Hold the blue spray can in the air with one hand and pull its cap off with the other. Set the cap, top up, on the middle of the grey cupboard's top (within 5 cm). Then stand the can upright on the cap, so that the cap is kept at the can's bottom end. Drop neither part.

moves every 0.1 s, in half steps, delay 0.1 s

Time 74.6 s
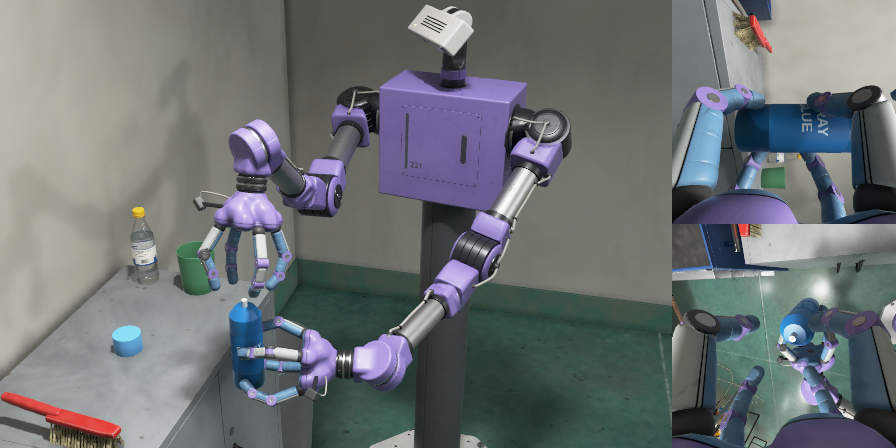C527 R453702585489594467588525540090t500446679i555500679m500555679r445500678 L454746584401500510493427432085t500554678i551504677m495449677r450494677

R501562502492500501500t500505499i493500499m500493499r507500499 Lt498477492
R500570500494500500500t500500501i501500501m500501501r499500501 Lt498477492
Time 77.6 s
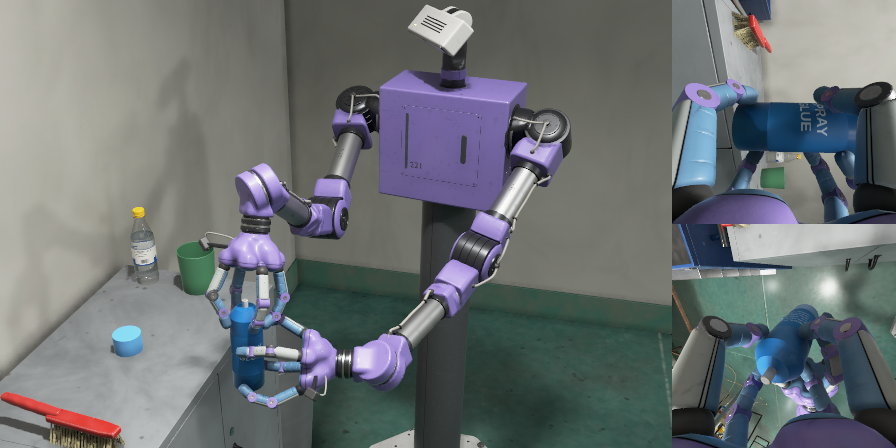C527 R453723585488592462588527539062t500459678i541500678m500541678r459500678 L454746584401500510493427432114t500568678i566501678m499435679r435497678

R488498502 Lt500507500i509499500m501491500r491502500
R470498505 Lt500506500r491501500
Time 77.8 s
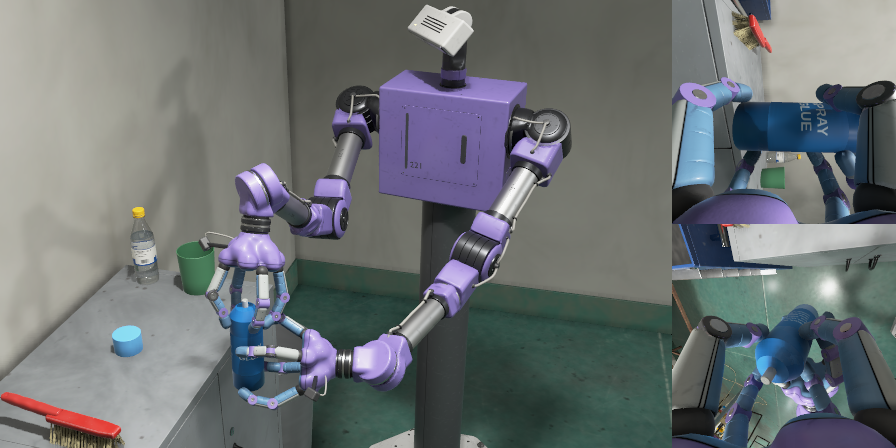C527 R452723585488592462588527539062t500459678i541500678m500541678r459500678 L454746584401500510493427432117t500569679i569500679m499433679r433499679

R445496508 Lt500506500
R424496514500502500500
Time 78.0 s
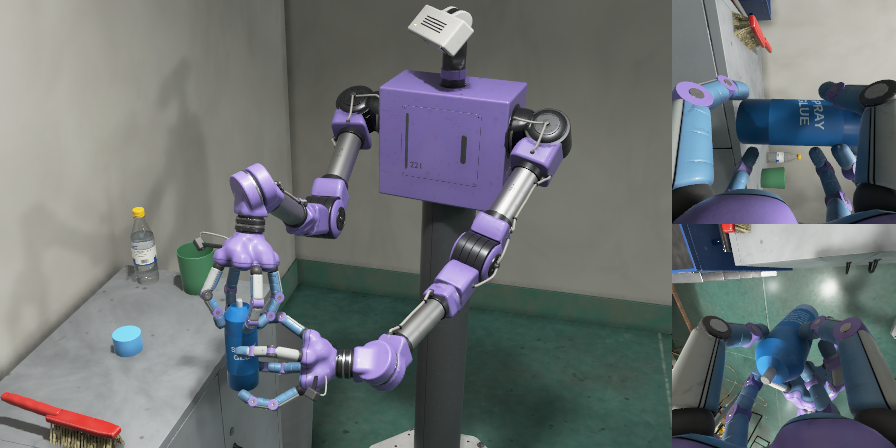C527 R445723586488592462588527539062t500459678i541500678m500541678r459500678 L454746584401500510493427432128t500574678i574500678m500426679r426499678

R411496526500506500500
R409494542500510500500
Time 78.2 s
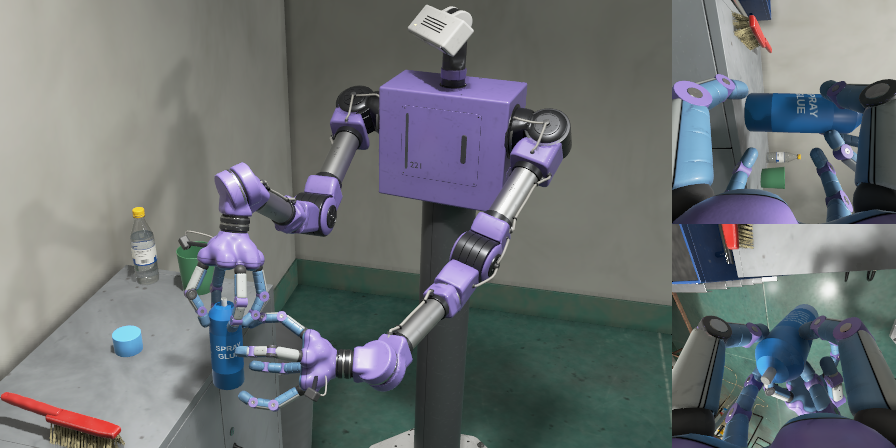C527 R437723588488592463589527537062t500459678i541500678m500541678r459500678 L454746584401500510493427432129t500575679i574500678m500426679r426499678

R412494555500514500500
R418494564502516499500
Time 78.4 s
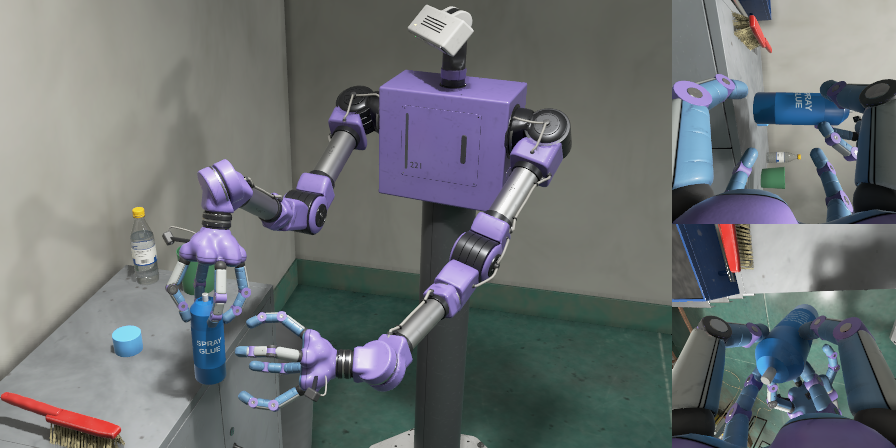C527 R428723594486592464591527533062t500459678i541500678m500541678r459500678 L454746584401500510493427432129t500575679i574500678m500426678r426499678

R419494568502518499500
R420492570502520499500
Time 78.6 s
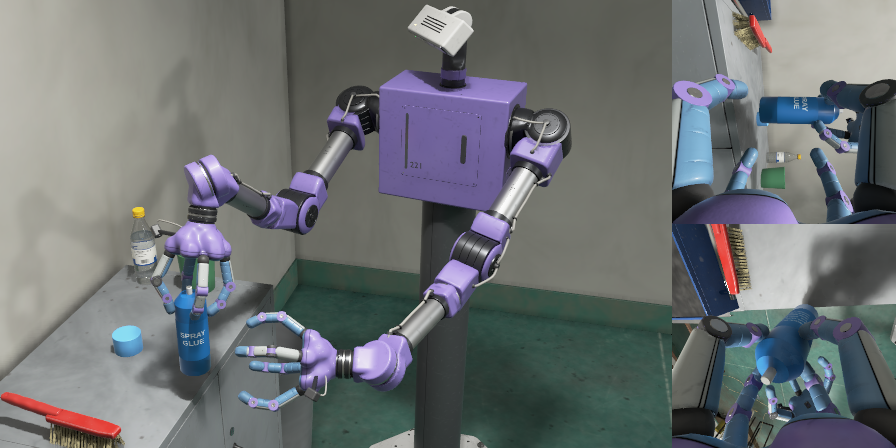C527 R419722601484592465593526527062t500459678i541500678m500541678r459500678 L454746584401500510493427432129t500575679i574500678m500426678r426499678

R420494570504520499500
R422494569504520499500
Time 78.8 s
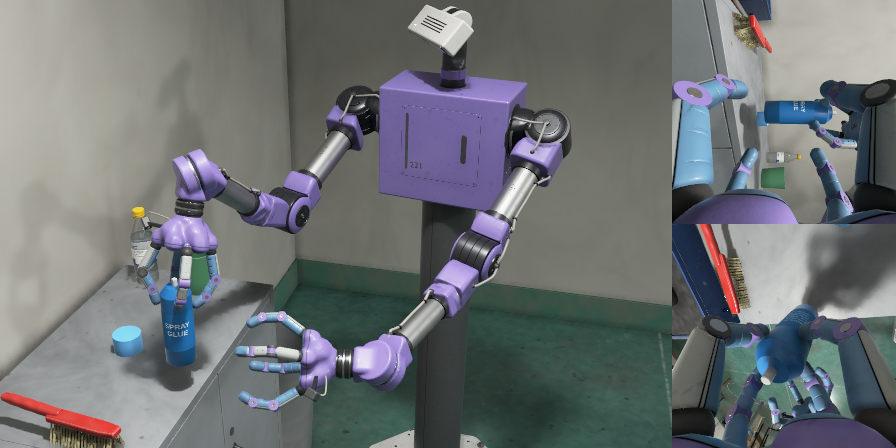C527 R410722609482593467595525520062t500459678i541500678m500541678r459500678 L454746584401500510493427432129t500575679i574500678m500426678r426499678

R422492569502520499500
R420492570502520499500
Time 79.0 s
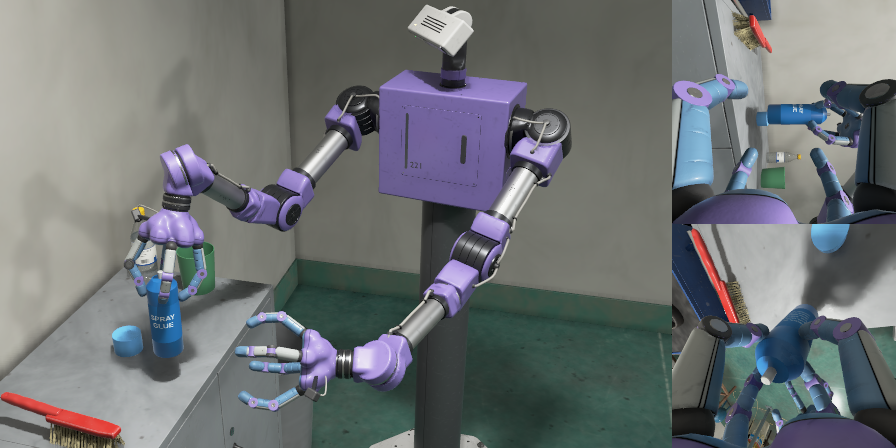C527 R401721616480593469596525513062t500459678i541500678m500541678r459500678 L454746584401500510493427432129t500575679i574500678m500426678r426499678

R422494569504518499500m501478491r520498492
R423494568504518499500
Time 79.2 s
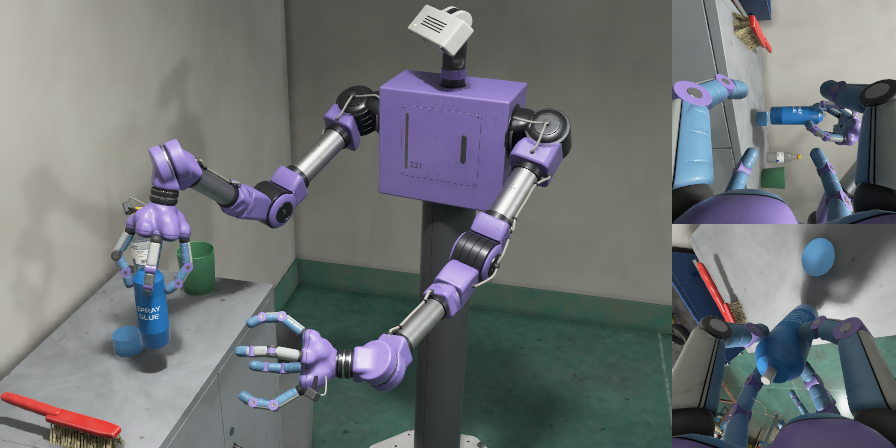C527 R393721624479594472597524507062t500459678i541500678m500541678r459500678 L454746584401500510493427432129t500575679i574500678m500426678r426499678

R426494563503518501500
R432496558503516501500
